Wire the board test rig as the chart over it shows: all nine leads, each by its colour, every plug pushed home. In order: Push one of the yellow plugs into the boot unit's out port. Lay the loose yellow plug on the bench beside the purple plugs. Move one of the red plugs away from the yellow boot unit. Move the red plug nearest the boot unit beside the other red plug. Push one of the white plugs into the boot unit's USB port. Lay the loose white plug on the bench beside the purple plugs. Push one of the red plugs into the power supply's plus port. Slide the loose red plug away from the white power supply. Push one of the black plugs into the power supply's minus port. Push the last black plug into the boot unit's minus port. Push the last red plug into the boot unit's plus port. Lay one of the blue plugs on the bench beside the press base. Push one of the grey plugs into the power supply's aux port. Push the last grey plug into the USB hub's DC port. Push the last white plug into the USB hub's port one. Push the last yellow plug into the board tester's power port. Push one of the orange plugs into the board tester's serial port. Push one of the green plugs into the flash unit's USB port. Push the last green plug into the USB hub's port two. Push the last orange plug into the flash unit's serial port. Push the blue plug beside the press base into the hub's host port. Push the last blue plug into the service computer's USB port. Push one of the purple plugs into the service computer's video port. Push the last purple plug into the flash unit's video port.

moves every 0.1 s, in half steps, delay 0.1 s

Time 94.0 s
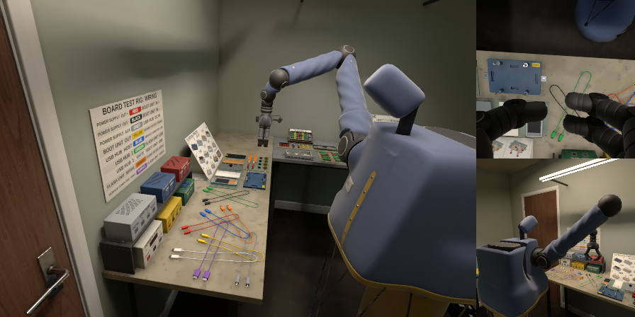C523 R540609562499600499484499401019t500479658i515520660m485520660e641495602

R505502503495504503500
R505504503495506503500
R507504504495506503500
R505504503493506502500
R506508501493508502500
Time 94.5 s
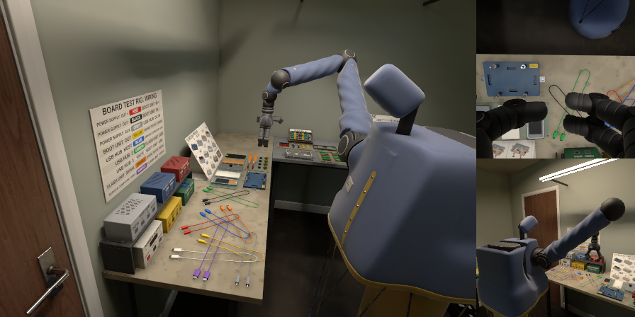C523 R541611564497600494479494402019t500479658i515520660m485520660e645501606

R506508501493508502500
R506508501491508504500
R504510501491508504500
R504512501491506502500e518548527
R502514499491506502500e517556531
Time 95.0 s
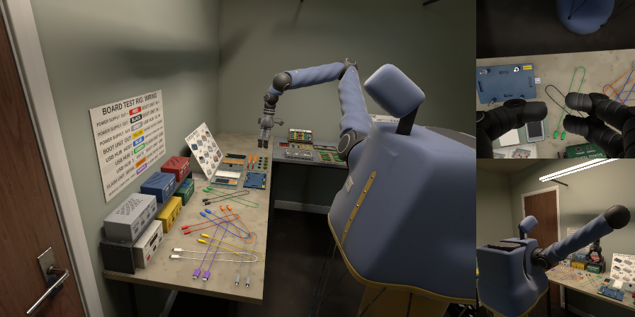C523 R542614565493599486472485405019t500479658i515520660m485520660e651511611

R501516496489508503500e519560530
R501516494489508503500e518560527
R500516492489506503500e515558524
R497516489489506503500e510562525
R495518486489506501500e506562526
